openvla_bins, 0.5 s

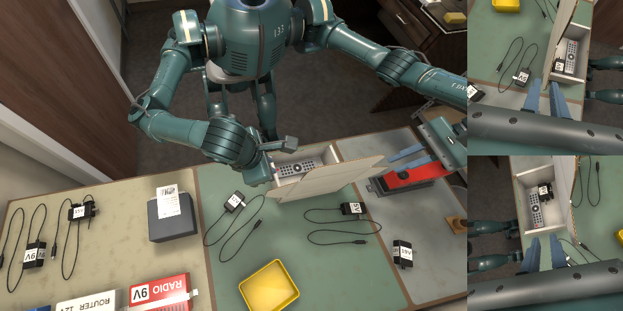R 85 25 514, 48 23 84, 22 90 -37, 17. L 400 20 524, -59 46 67, -22 -88 42, 17. Base. Camera 679, 1 -44 -90

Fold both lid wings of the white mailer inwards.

123 165 111 123 147 125 40 128 128 128 128 128 128 39 128 128 128
